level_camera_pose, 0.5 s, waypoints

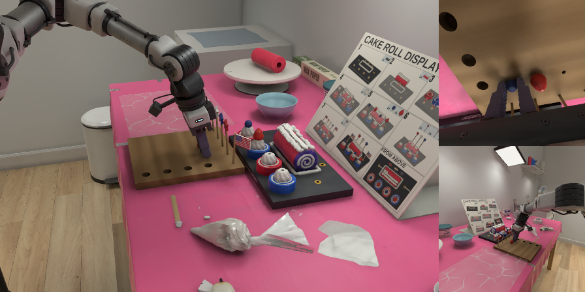R -42 485 920, 21 98 5, -26 0 97, 18. Base. Camera 1280, -1 46 89, 100 1 0
R490621480521598505474500597018 B500500500

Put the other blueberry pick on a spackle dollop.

R490613480521598506474500597015 B500500499
